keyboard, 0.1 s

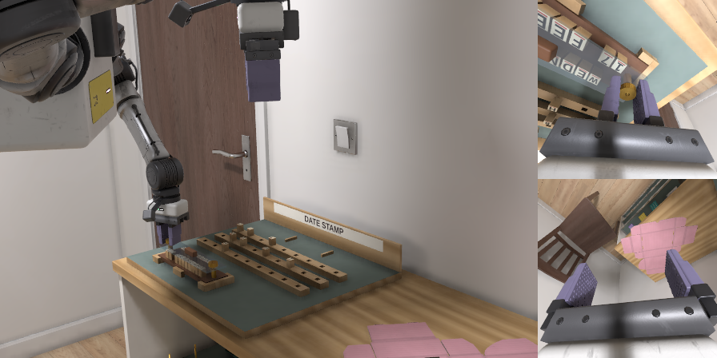R -13 113 875, 0 100 0, -5 0 100, 94. L -278 597 1658, 0 100 0, -88 0 48, 21. Base. Camera 1513, -1 26 97, 100 4 0

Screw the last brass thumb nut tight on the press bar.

L> e2 x21
